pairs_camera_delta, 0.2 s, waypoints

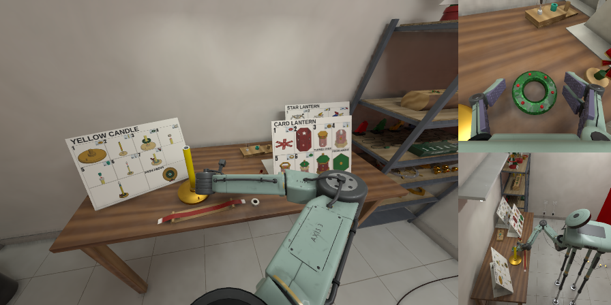R 1 125 731, 32 10 94, 93 14 -33, 102. Base. Camera 1343, 0 -81 -59

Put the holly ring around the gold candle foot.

position x=+1 y=+8 z=+6 rotation rx=+0.1 ry=+0.0 rz=+0.0 | base forward=+0 left=+0 turn_left=+0.0
